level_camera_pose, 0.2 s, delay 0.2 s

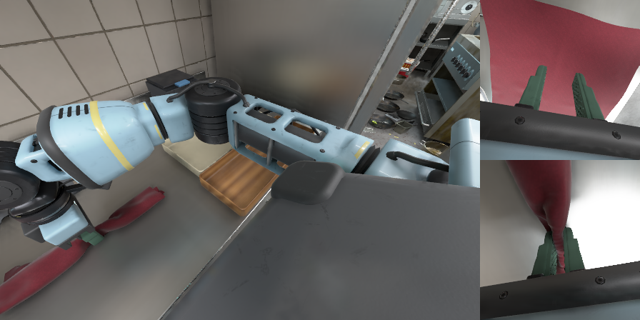R -320 390 147, -1 100 -1, 76 0 -64, 11. L -491 281 -82, 0 100 0, 76 0 -66, 35. Base. Head -49 46. Camera 405, 0 72 70, 100 0 0
R420598287499600499576500436011 L377570229500600500576500434035 B500500500 E500500

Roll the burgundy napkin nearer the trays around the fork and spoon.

R420598287499600499577500436008 L377570229500600500576500435035
